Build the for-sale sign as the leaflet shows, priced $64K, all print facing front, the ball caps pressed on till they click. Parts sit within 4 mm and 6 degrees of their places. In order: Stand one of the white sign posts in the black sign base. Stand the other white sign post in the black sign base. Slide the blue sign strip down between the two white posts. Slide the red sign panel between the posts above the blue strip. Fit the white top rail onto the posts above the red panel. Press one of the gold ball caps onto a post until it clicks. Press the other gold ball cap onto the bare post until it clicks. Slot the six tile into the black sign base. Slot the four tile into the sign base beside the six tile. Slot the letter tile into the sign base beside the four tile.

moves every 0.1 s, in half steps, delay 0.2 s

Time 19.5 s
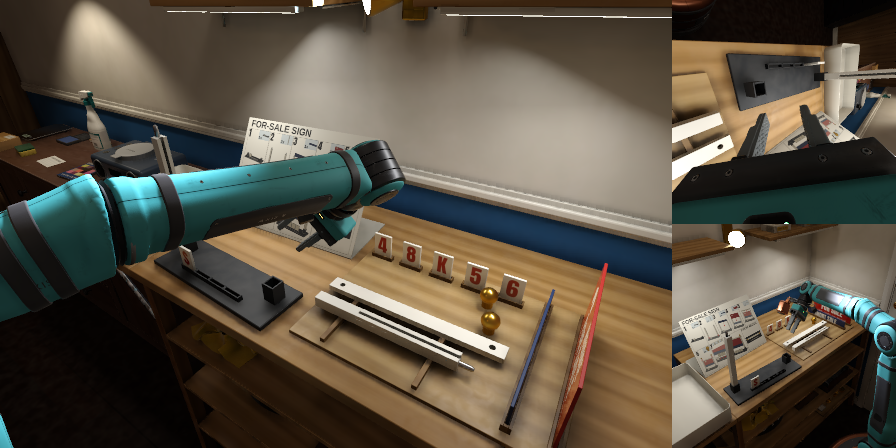C531 R474606416436570532436429529044

R565514455528464479500
R565514457528466479500
R563516457526466478500
R562516459526466478500
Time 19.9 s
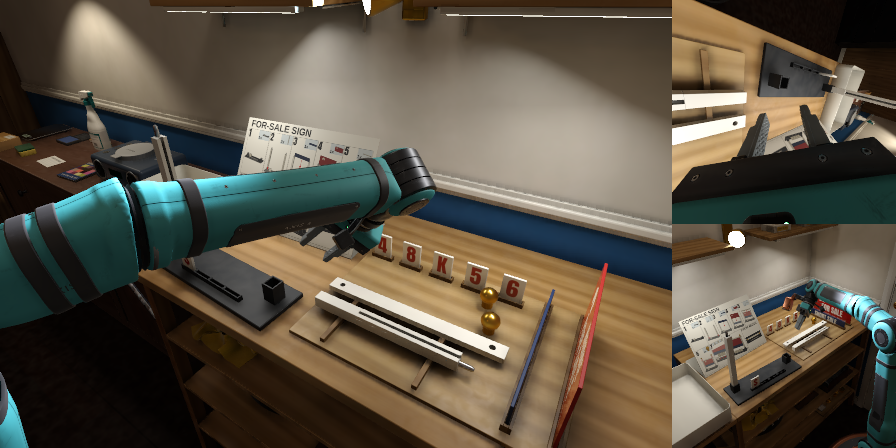C531 R486608408438572531424435502044

R561514458526464478500
R562514459528464479500
R561514458528464479500
R562516459528466479500
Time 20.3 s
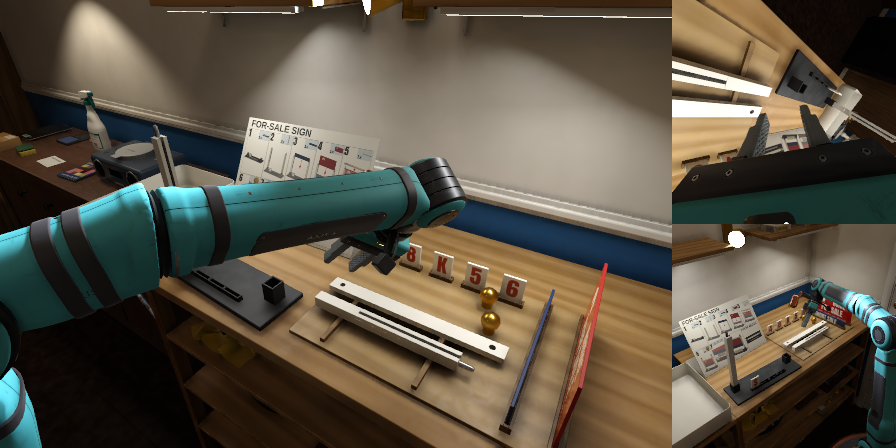C531 R497611401441575531419446476044

R562514459526466478500
R562514459526466478500
R562514459526464478500
R562516459528464479500
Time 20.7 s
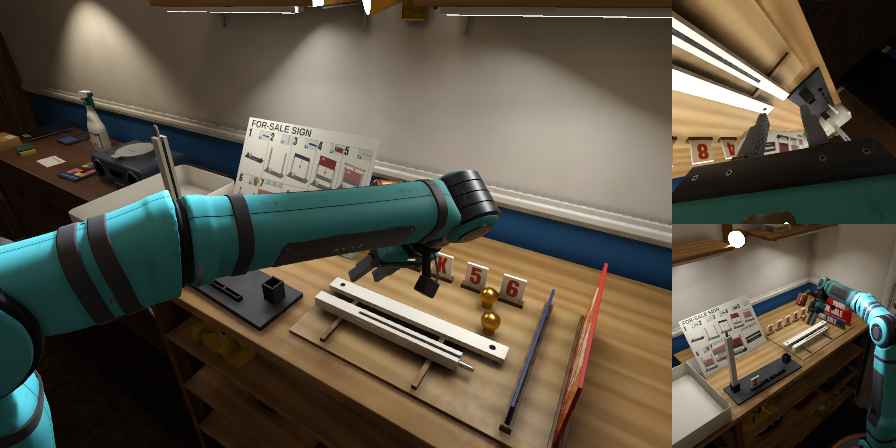C531 R508614394444577532421462452044

R564516459528464479500
R562520459528466479500
R553530465526466478500
R530556481522472482500
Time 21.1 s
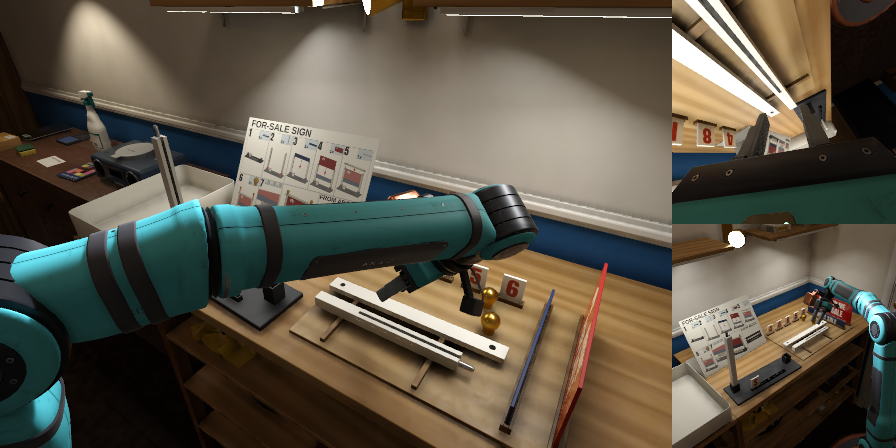C531 R519617387447578534430482431044

R502576500517476485500
R479578514510486492500
R472560517505492495500
R479534512
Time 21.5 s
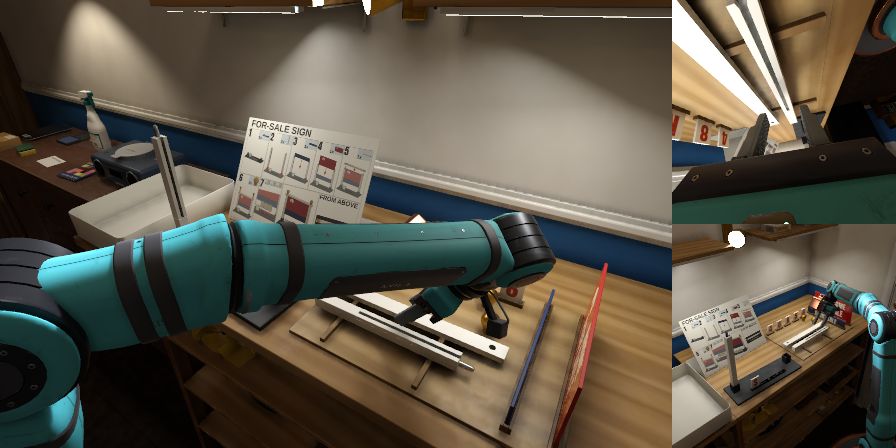C531 R524627385449579535441498419044

hold
R496502501
hold
hold
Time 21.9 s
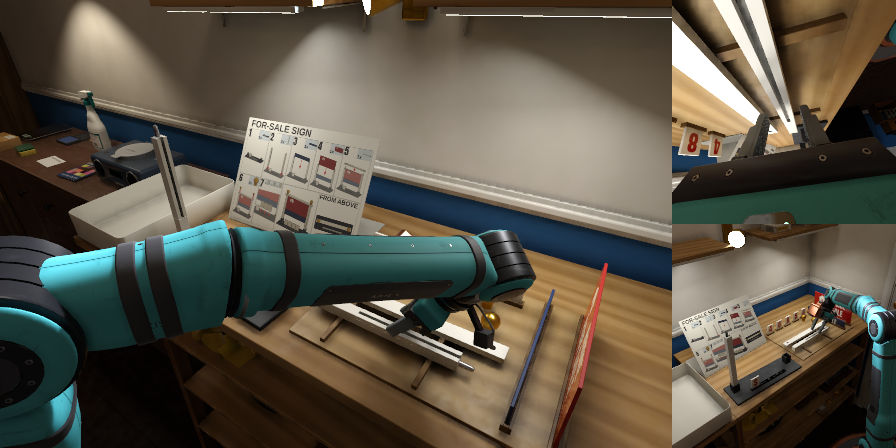C531 R521634387450579535443500418044

hold
hold
R495496503
hold
hold
R496498501
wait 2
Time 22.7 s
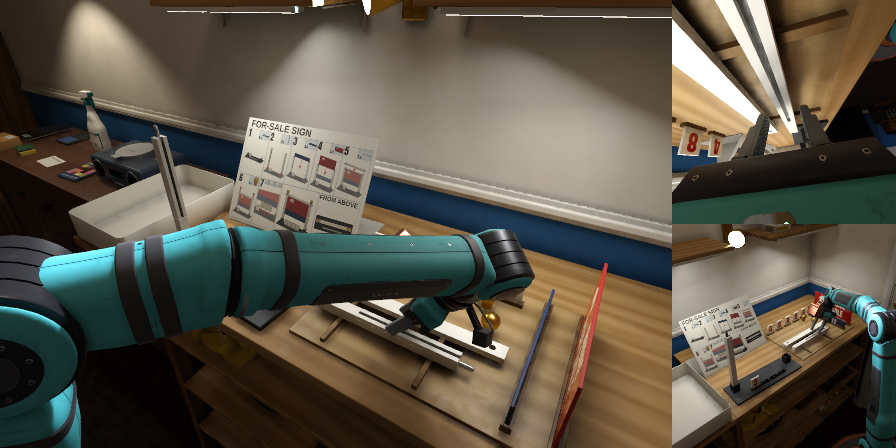C531 R521634387450579535443500418044

R489510506
R480524511
R472538517
R470544521
R470542521
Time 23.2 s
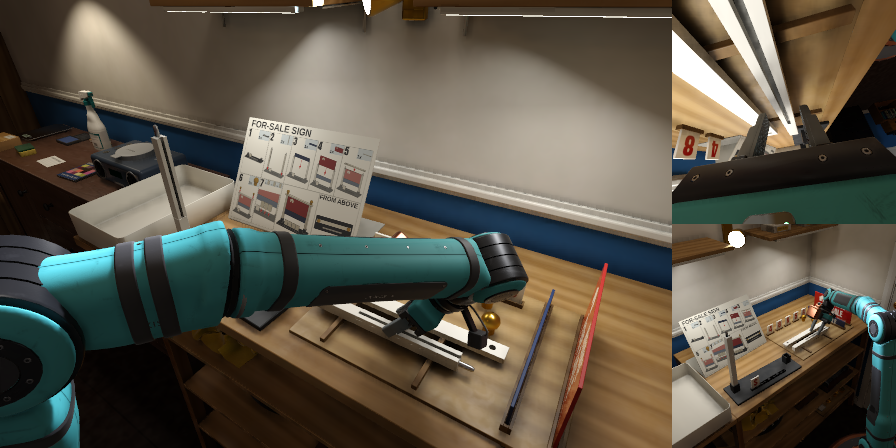C531 R519636388450579535443500418044

R472536517
R480522511
R489510504
hold
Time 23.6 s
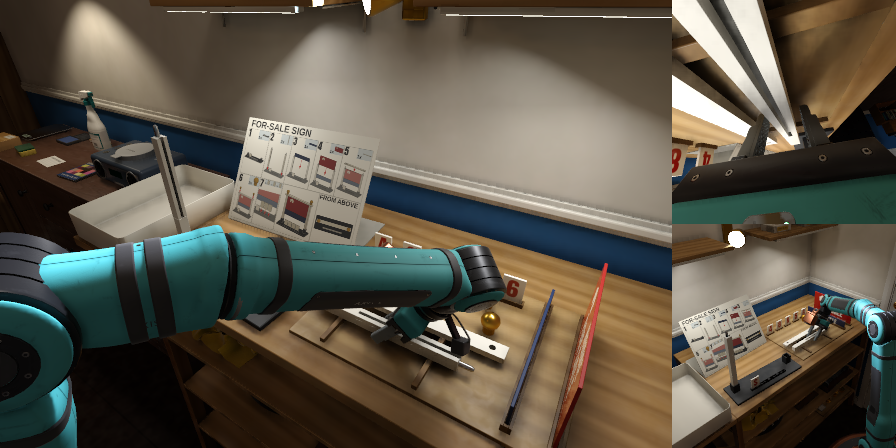C531 R515644392450579535443500418044

hold
hold
R498498500500500500460
R498498500500500500460
R498498500500500500464
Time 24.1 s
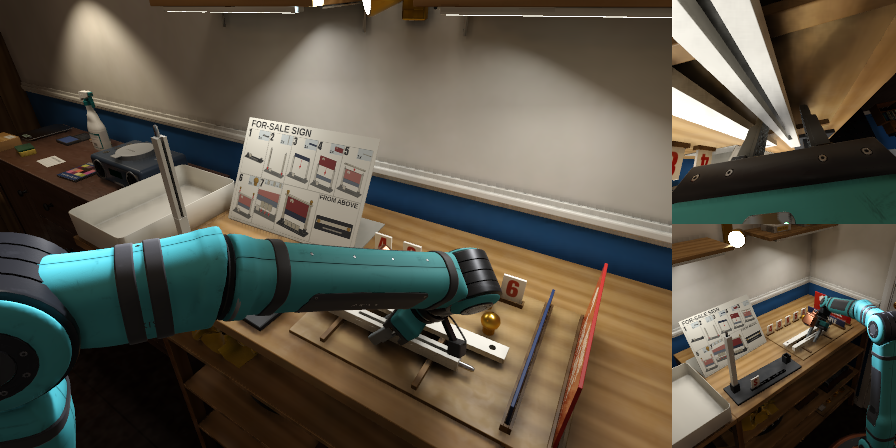C531 R514645392450579535443500418044

hold
R498486500
R498464502
R493432503498500498500
R487404506495500493500
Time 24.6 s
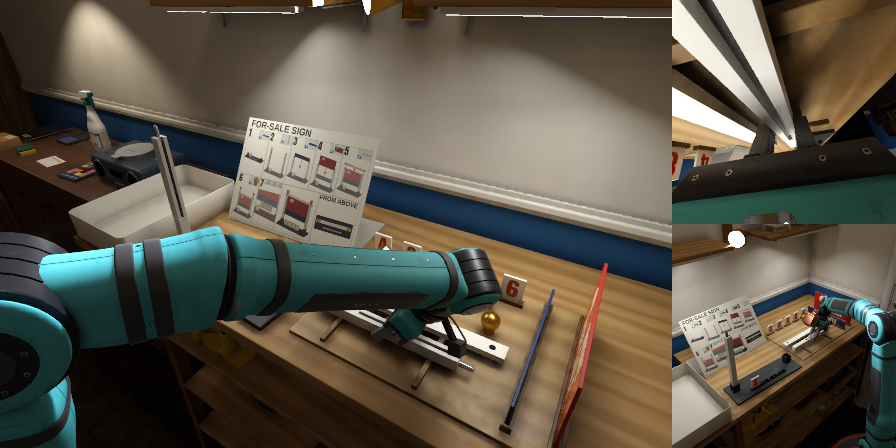C531 R514644392450579535443500418024

R476392510489502484500
R460396517482502474500
R449406523478502467500
R444416526474500463500
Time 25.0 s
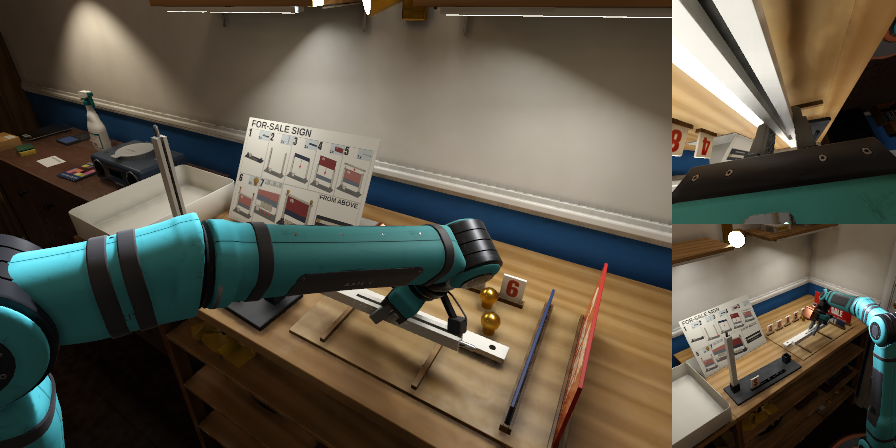C531 R513631393452582533443500418024

R445422524472500462500
R447426525472502462500
R447426525472502462500
R445430524472502462500
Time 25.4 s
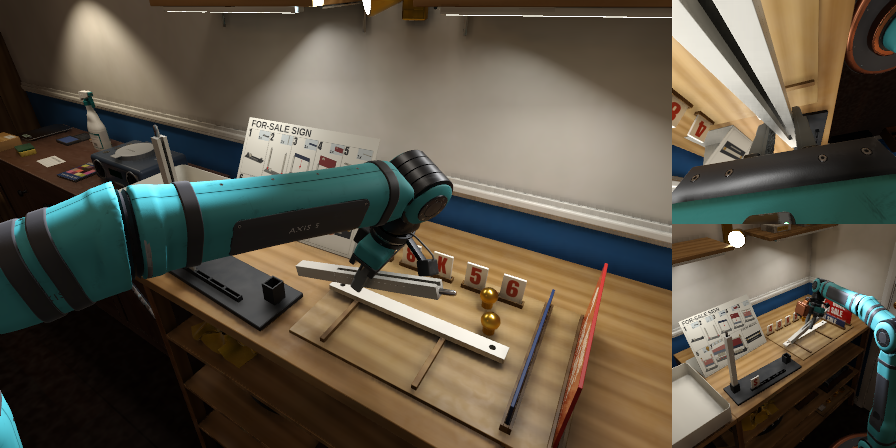C531 R504617397471593520442499419024

R445434524472500462500
R445438524472502462500
R445442524472502462500
R445448524472502462500
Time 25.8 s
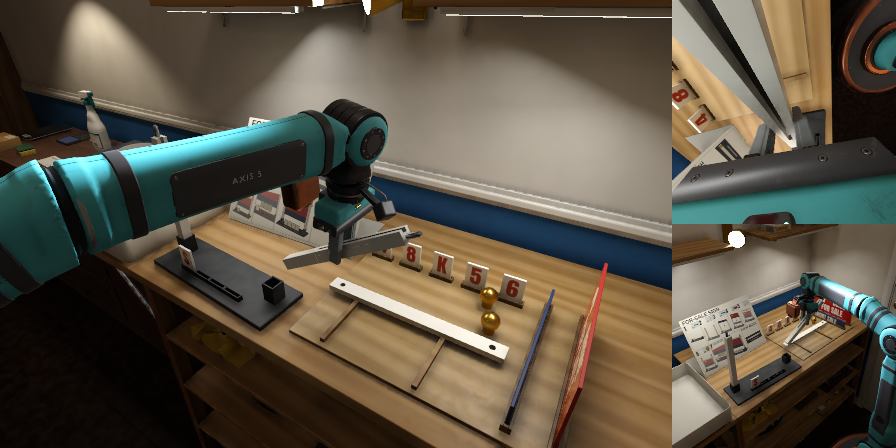C531 R495605401493600504441499419024

R445454524472500462500
R445458524472500462500
R445464524472500462500
R445470524472502462500
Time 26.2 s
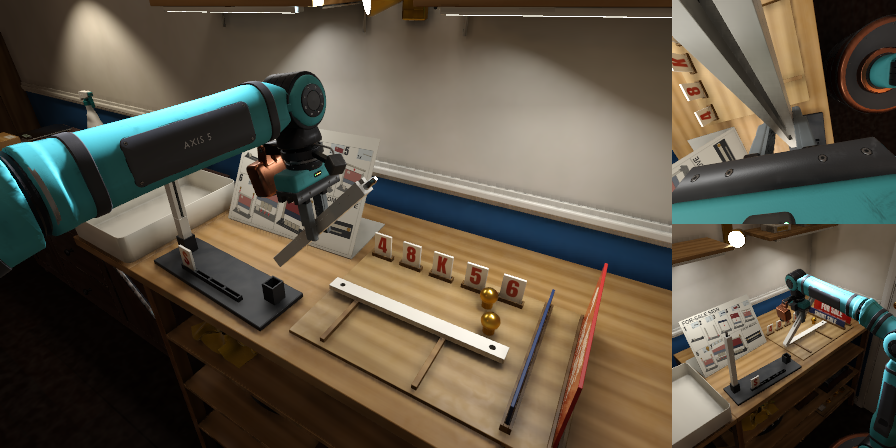C531 R486596405515598487440499420024

R445476524472502462500
R447478525472502464500
R447480525472502464500
R445478524472502462500
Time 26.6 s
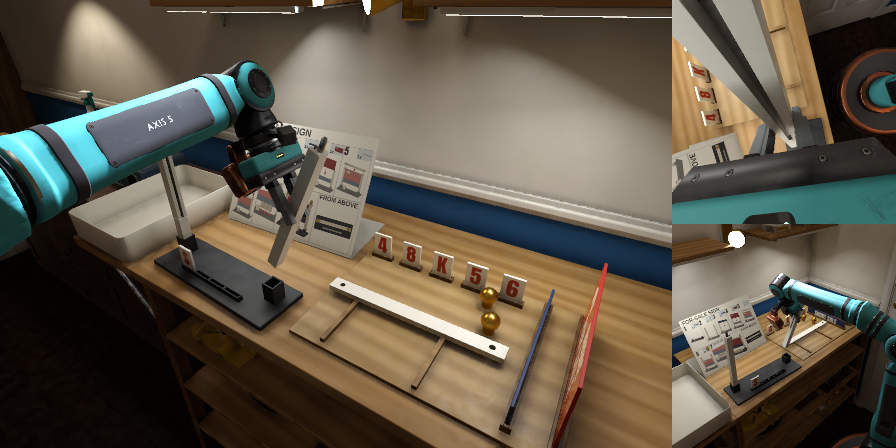C531 R477591410536589471439499421024

R445488522472502462500
R447504523476500465500
R460524517480500474500
R476536510488500486500
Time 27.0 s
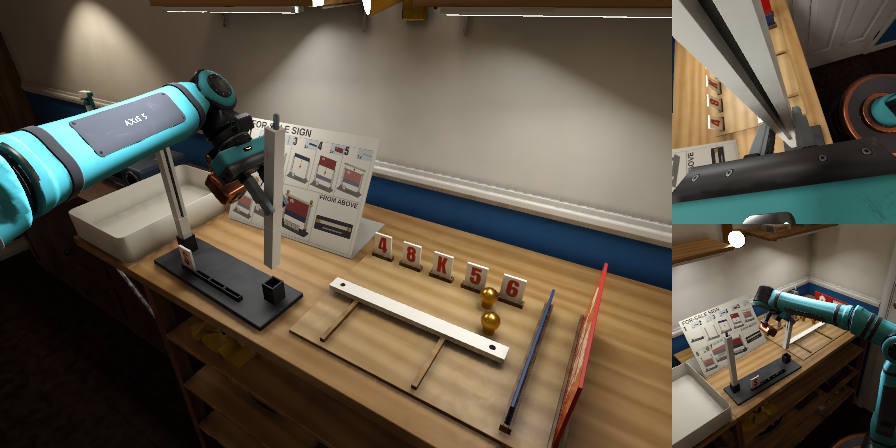C531 R468588414554573458438500421024

R490534500495502495500
R498522498
R500510498
R500502498500500500500
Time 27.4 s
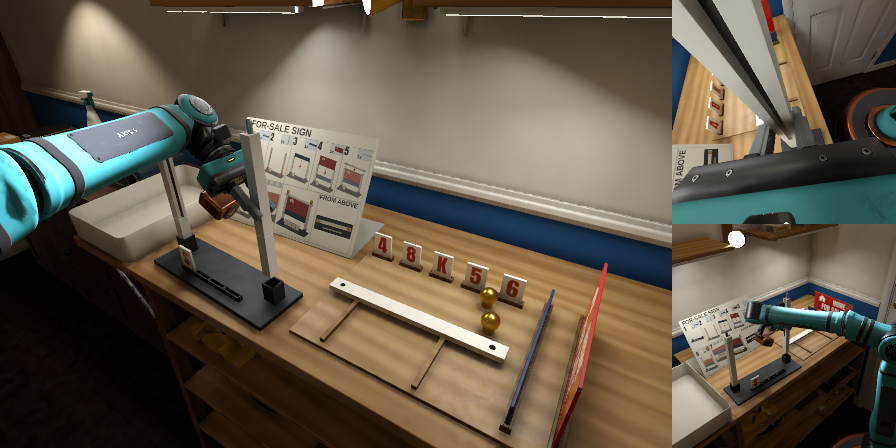C531 R463593417562562451438500421024

hold
hold
hold
hold
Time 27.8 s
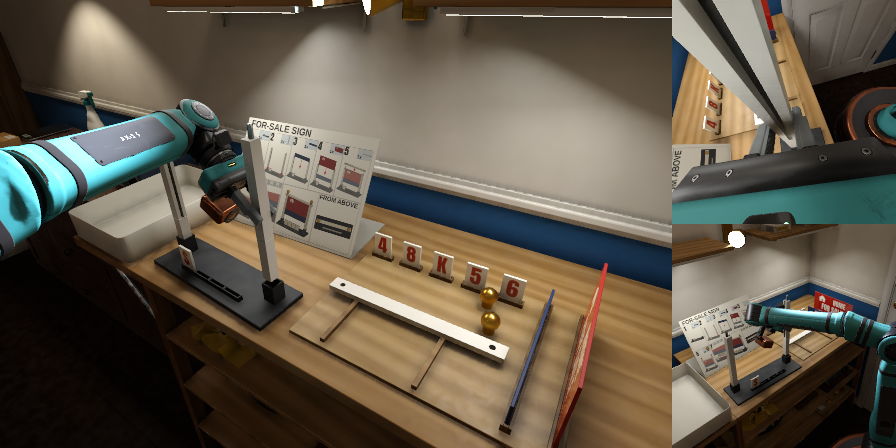C531 R463595417562561451438500422024

hold
R501498494
hold
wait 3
R501502496
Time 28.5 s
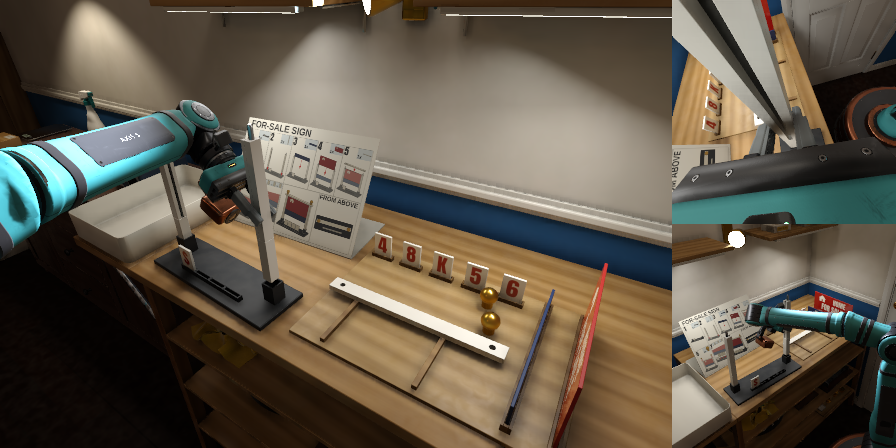C531 R463595417562561451438500422024

R501508496
R501512496
R501516496
R500520498
R500528498
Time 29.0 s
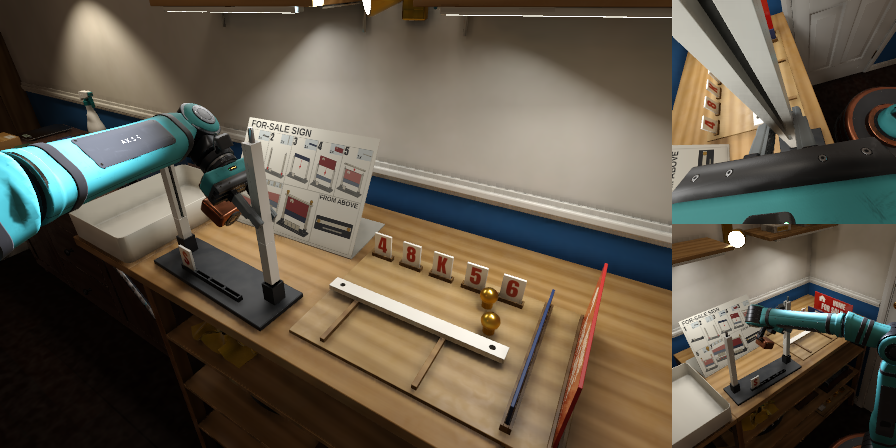C531 R463597416562561451438500422024

R500536498
R500544498
R499546496
R498542498
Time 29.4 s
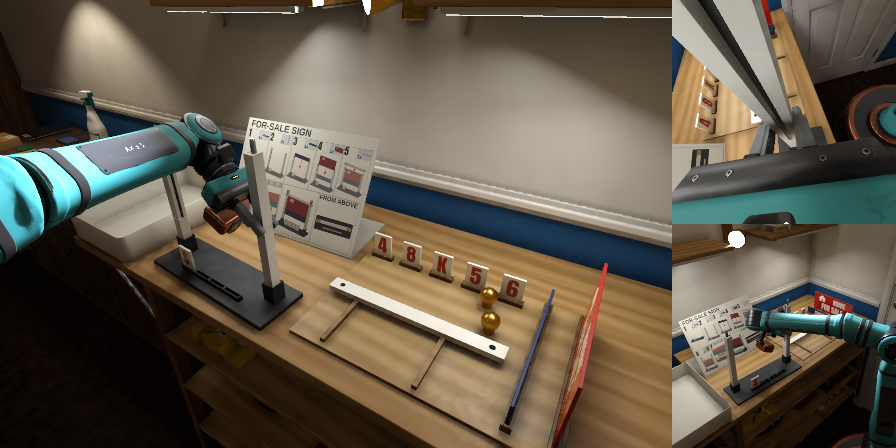C531 R463602417562561451438500422024

R498526498
R500512498
hold
hold
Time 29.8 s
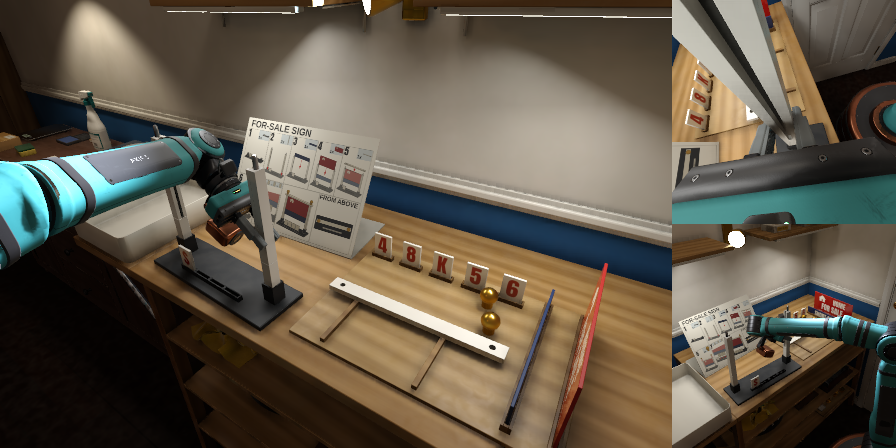C531 R463609417562561451438500422024

R501500496500500500520
hold
hold
hold
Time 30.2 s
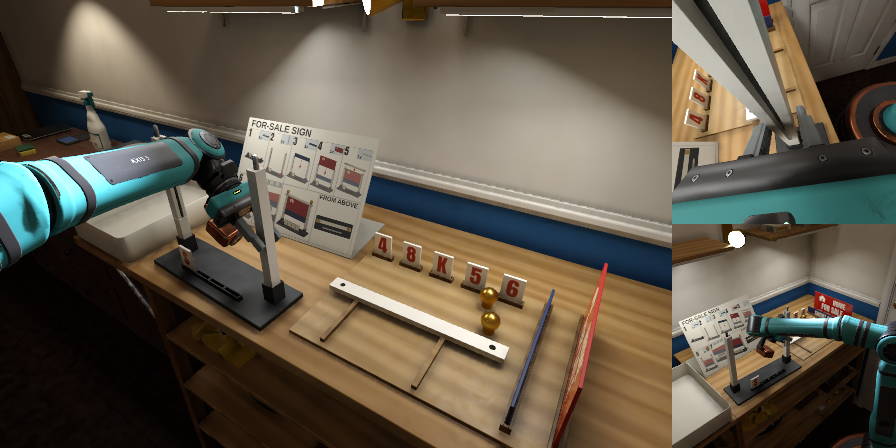C531 R463609416562561451438500422043

R491490504
R479476514
R458458527
R441444532
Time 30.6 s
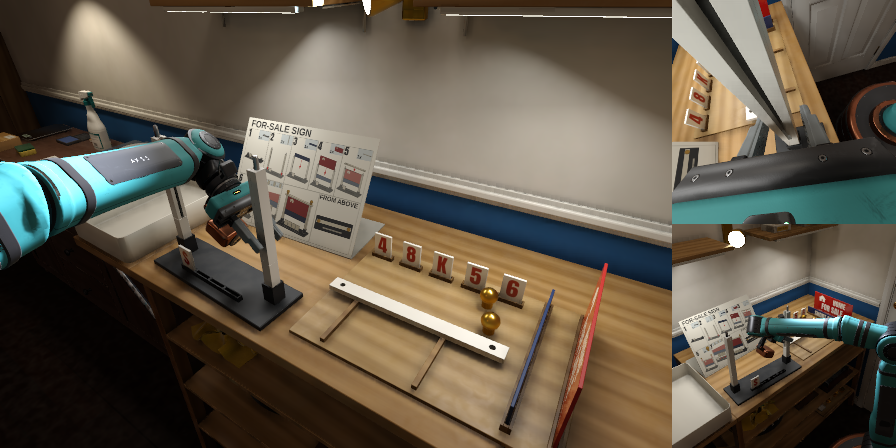C531 R462609417562561451438500422044

R429444509504504501500
R426458462508508499500
R433474412512512500500
R443488380516514501500
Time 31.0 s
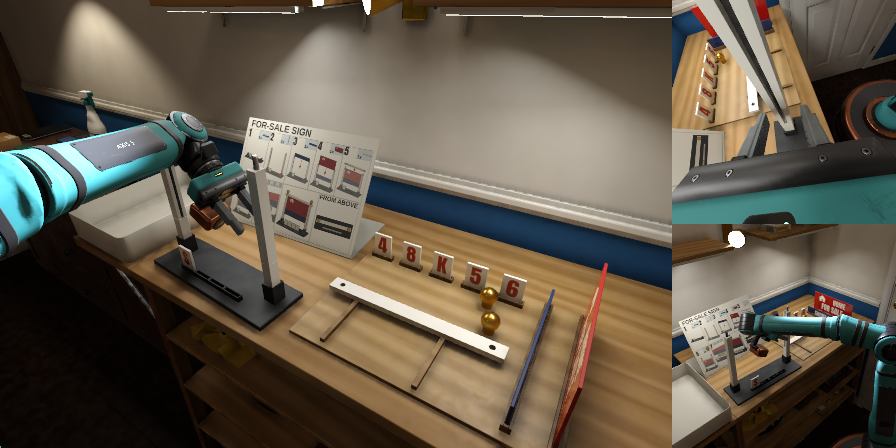C531 R452601421561562451437500422044

R461496369518516503500
R482500365520520504500
R508504365520522504500
R534506370522522504500
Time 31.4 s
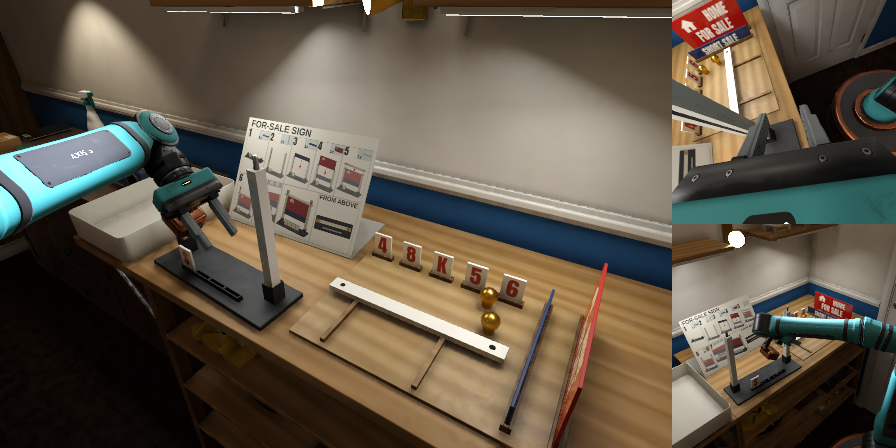C531 R443599402557567452431507428044

R559508381524522504500
R577510392524522504500
R593510405522522504500
R603512415522522502500
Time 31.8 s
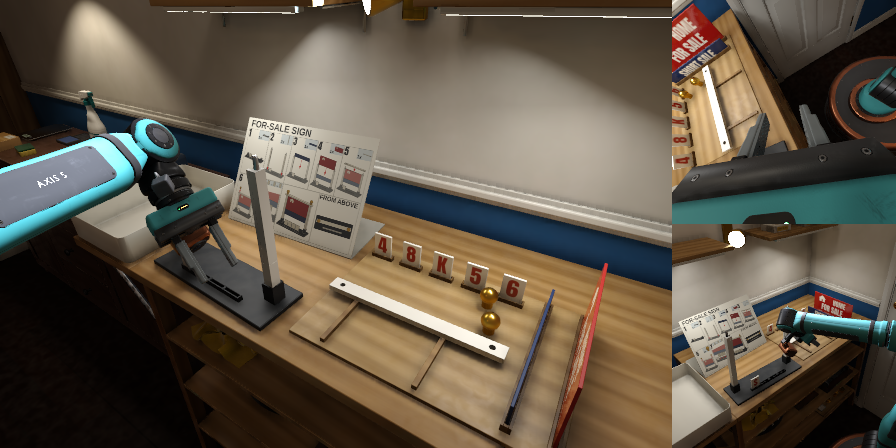C531 R450600381549574454422514439044

R609512425522522502500
R614510431524522502500
R619510438526524503500
R624510447528526503500
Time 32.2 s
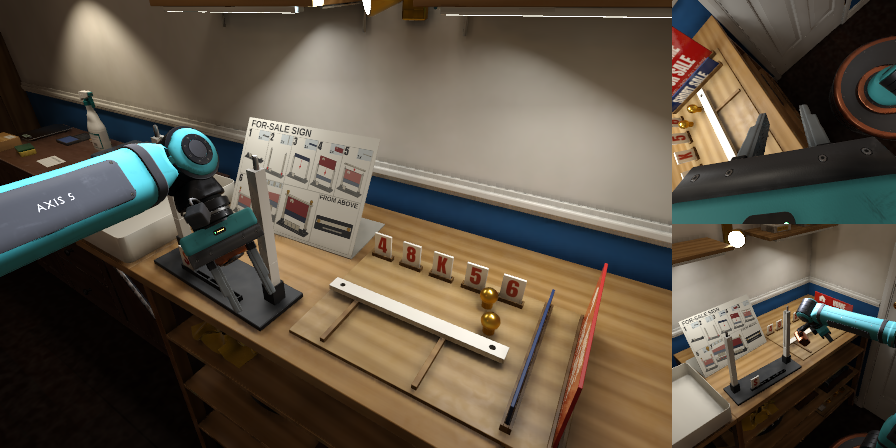C531 R467603366541581458414519452044

R628510456528526501500
R630510465528528501500
R633508476530528501500
R635508486532530504500
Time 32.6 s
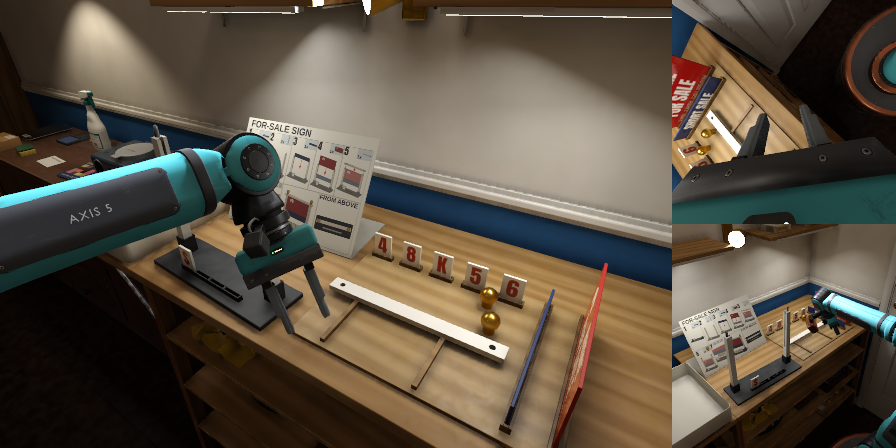C531 R488605358534588466408523469044

R637508497532530504500
R637508505534532504500
R638508513534532502500
R634504521534532502500
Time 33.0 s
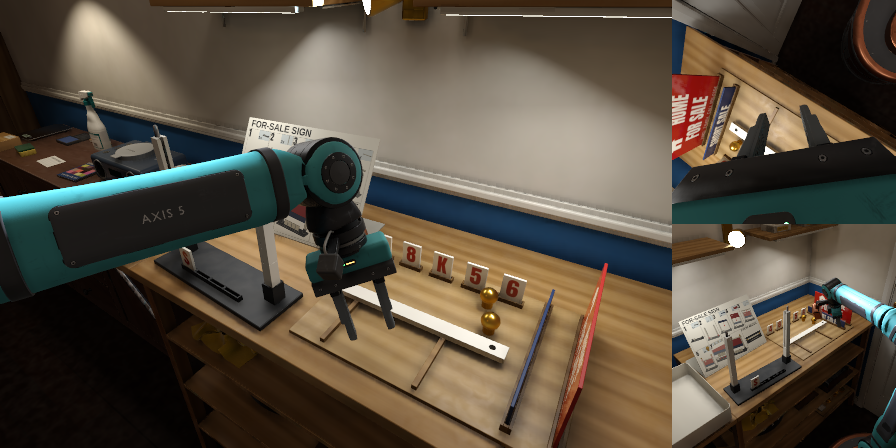C531 R510606355526594478403524491044

R631504530534532502500
R628504536534532504500
R627504542534534504500
R626502543534534504500
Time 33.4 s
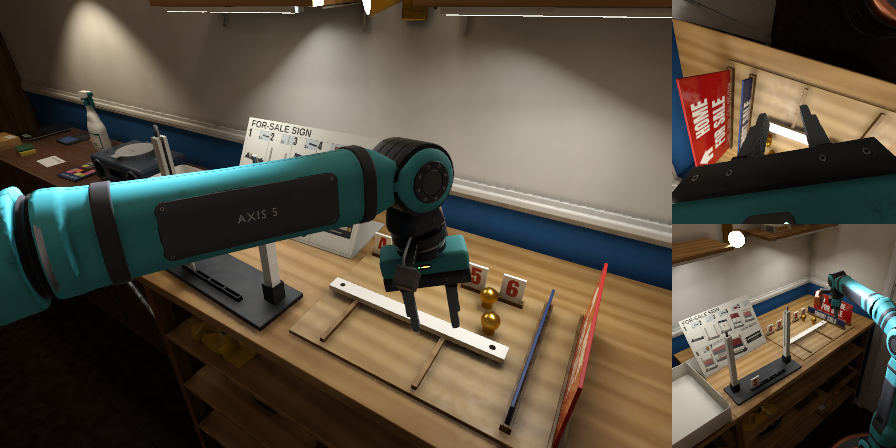C531 R533608359521598493403521515044

R626502543534534502500
R626502545534532502500
R624510543534532502500
R618524542532530504500
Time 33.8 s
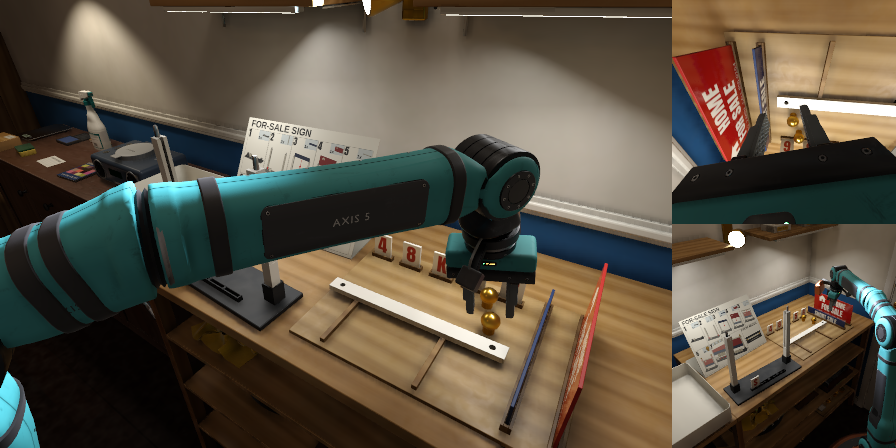C531 R555609367518598509408513538044

R603548535526526503500
R578570529520518502500
R549580519514512501500
R523572508
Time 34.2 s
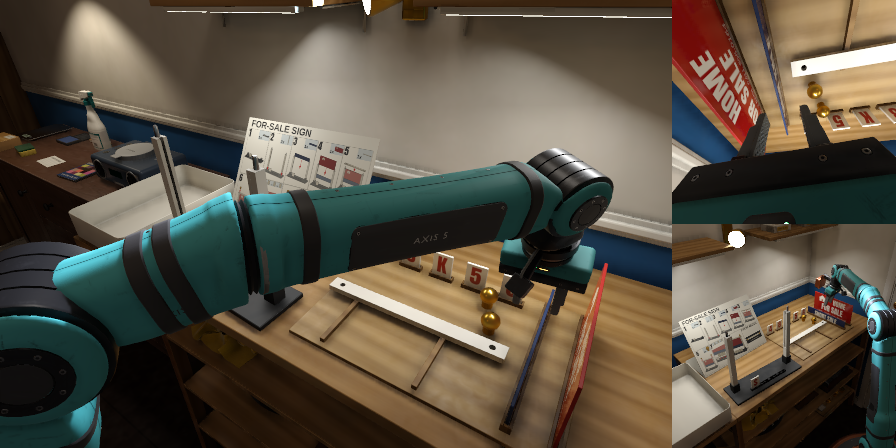C531 R575614374518596522416503554044

R508550503
R500526500
hold
hold
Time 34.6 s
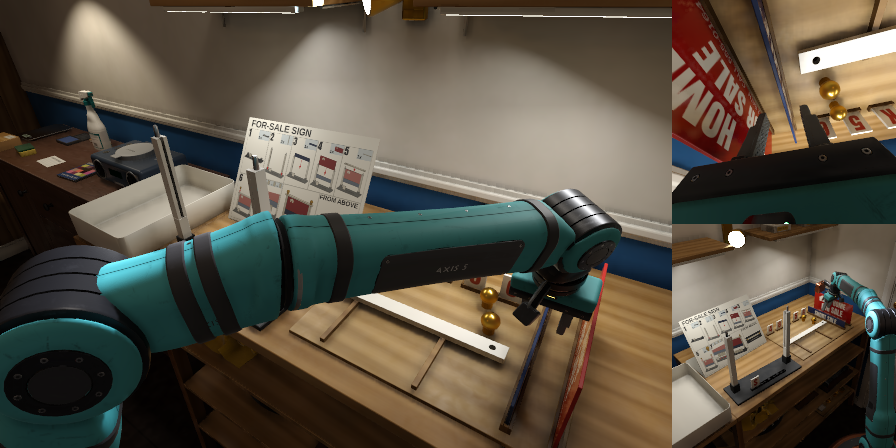C531 R580626375518595526418500558044

hold
hold
hold
R496496501
R493496503
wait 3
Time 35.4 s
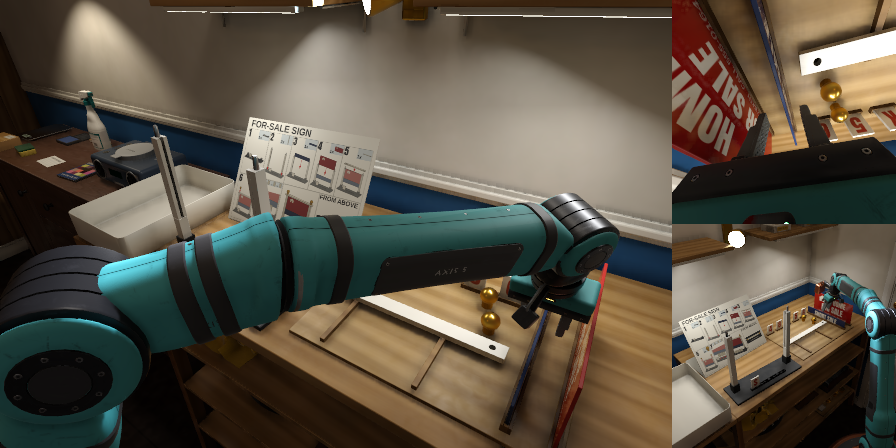C531 R580627375519595526418500557044

R498514500500500500482
R496532499
R496550499
R496558499
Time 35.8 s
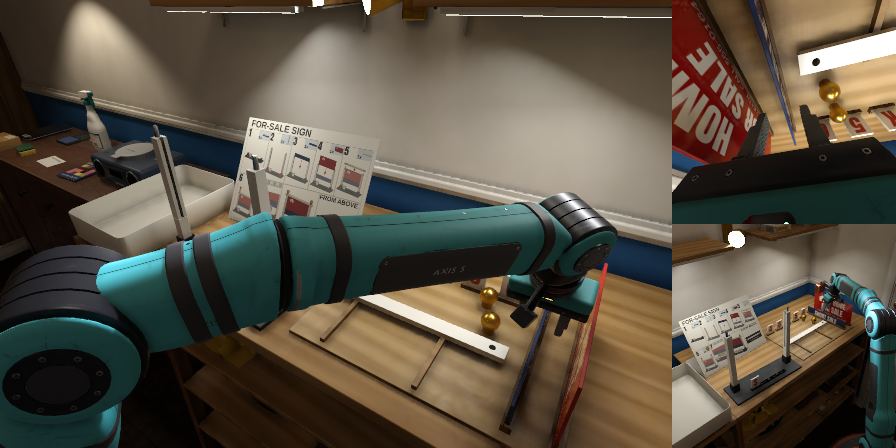C531 R580627376519595526418500557038

R498554502500500498500
R498550502
R498530500
hold
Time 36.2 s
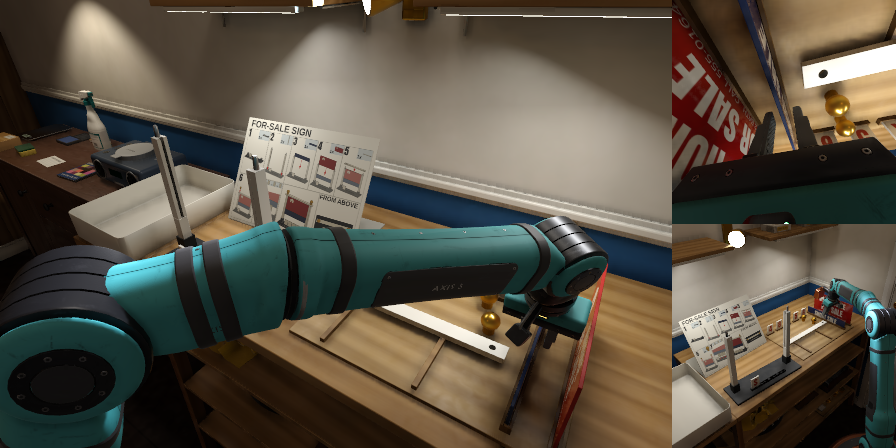C531 R580637376519595526418500557026

hold
hold
hold
R498496502500500500474
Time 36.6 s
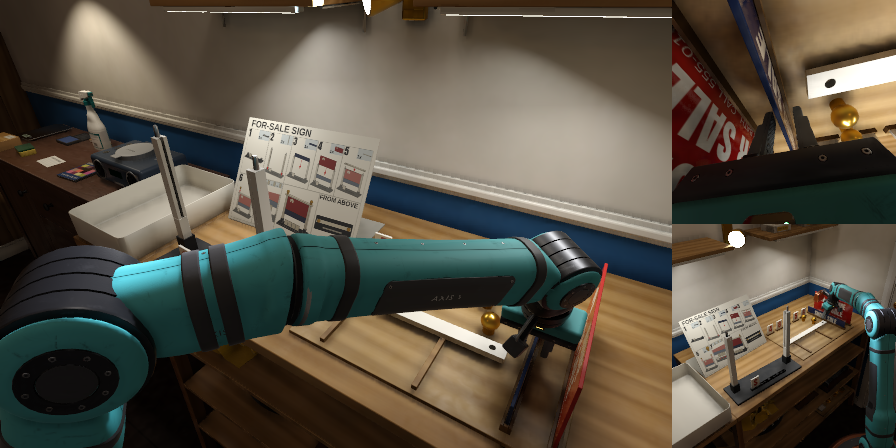C531 R580641376519595526418501557026

hold
hold
R496498499
R496494499
R496474499
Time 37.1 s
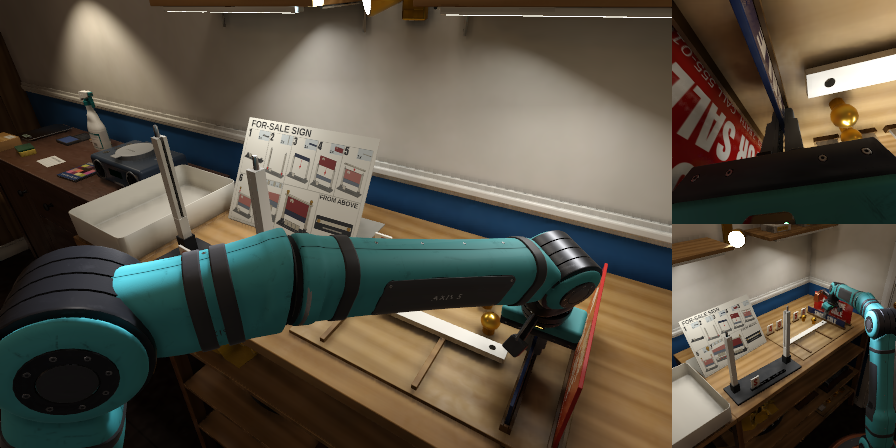C531 R580641376519595526418500557004

R496450501
R491416502
R486394508
R477378514
R465372522
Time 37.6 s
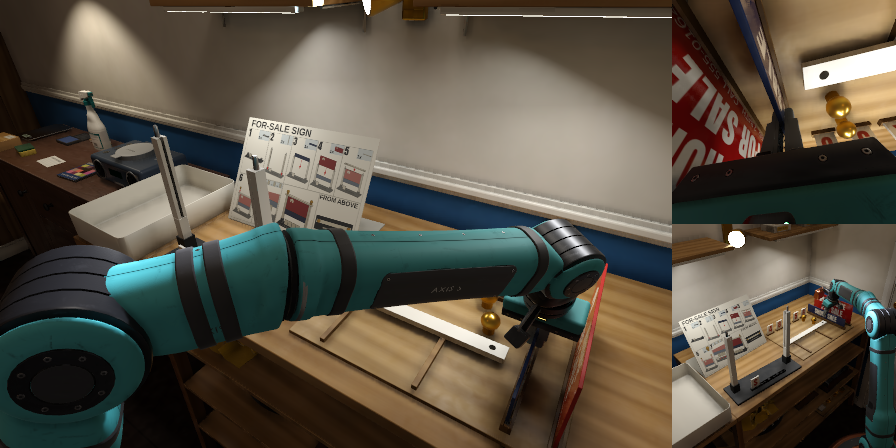C531 R579634376519595526418500557004

R453372524500496500500
R441372524500492500500
R427380519500486500500
R414388513500480500500
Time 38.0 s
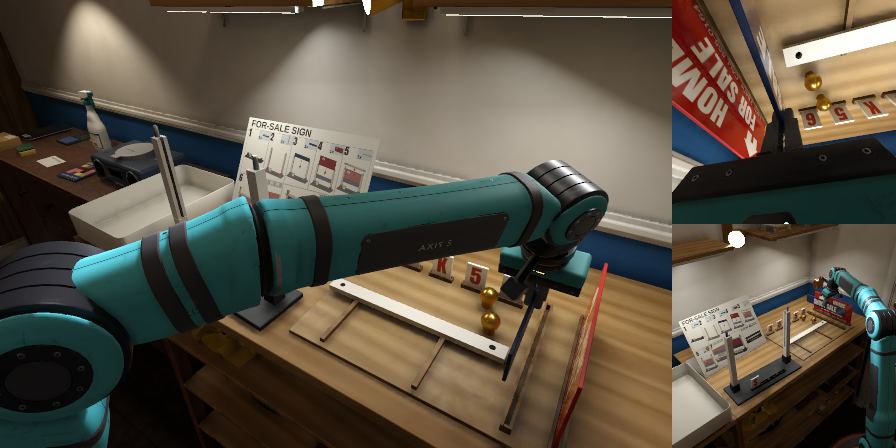C531 R575614379519595526418501557004

R401400506500472500500
R390406500500464500500
R384414499500460500500
R381418496500458502500
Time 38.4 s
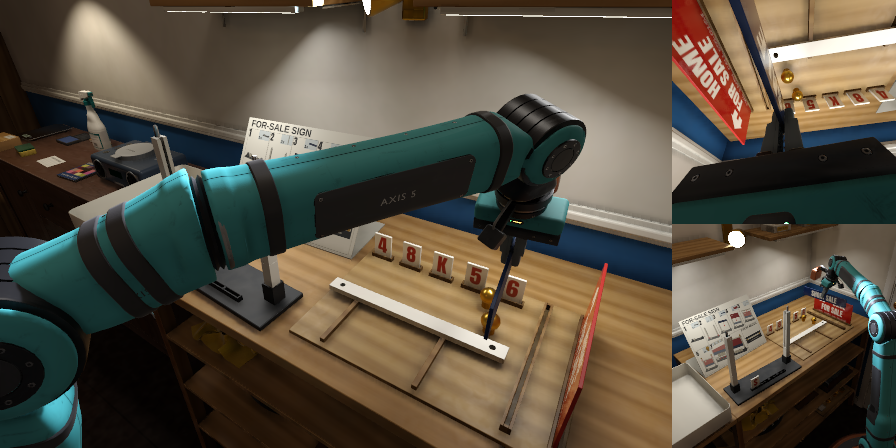C531 R562595382516595528412501548004

R381420494502458502500
R379422494502456502500
R379422496502456502500
R376424500500456500500
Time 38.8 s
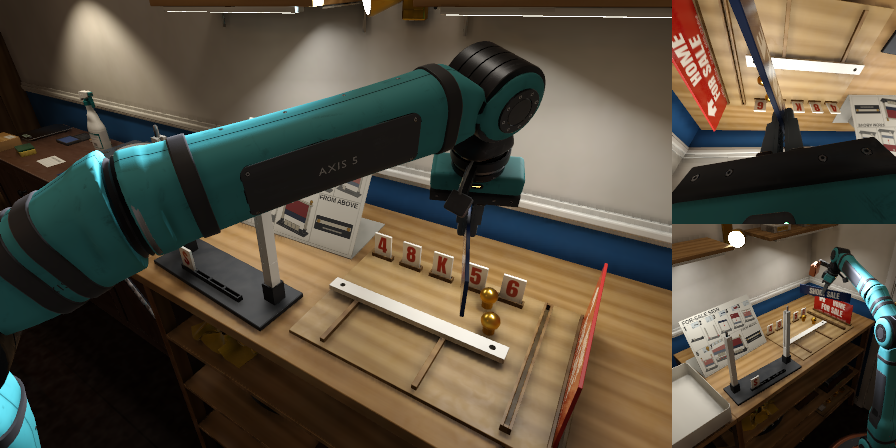C531 R542581381509595531403501526004

R375426506500458500500
R375430514500458502500
R374436524500458502500
R374444534500460502500
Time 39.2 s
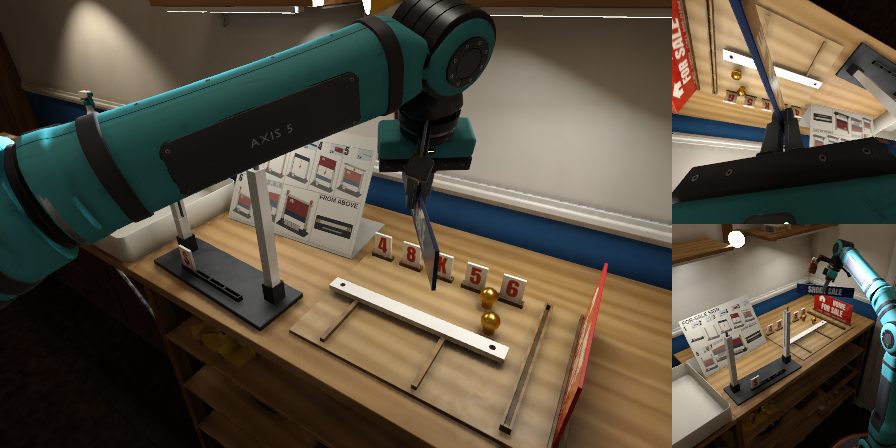C531 R522568381501595533400501500004

R374452546500462502500
R374458554500464502500
R378466565500464502500
R383472574502466500500
